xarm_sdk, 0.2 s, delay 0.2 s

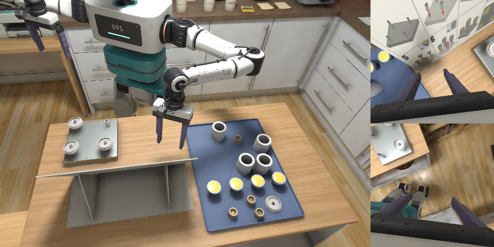R 259 -259 232, 0 0 -100, 0 -100 0, 128. L 427 347 111, 18 1 -98, 7 -100 0, 75. Base. Camera 928 560 837, -63 -20 -75, -35 93 5
right.set_servo_cartesian([259.3, -259.4, 231.9, -179.9, 0.0, 0.0])
right.set_gripper_position(850)
left.set_servo_cartesian([426.9, 347.1, 110.6, 179.7, -10.5, 4.3])
left.set_gripper_position(495)
base.move(0.0, 0.0, 0.0)

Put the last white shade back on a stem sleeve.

right.set_servo_cartesian([259.3, -259.2, 232.1, -179.9, 0.0, 0.0])
left.set_servo_cartesian([414.0, 449.6, 108.4, 179.8, -14.3, 8.9])
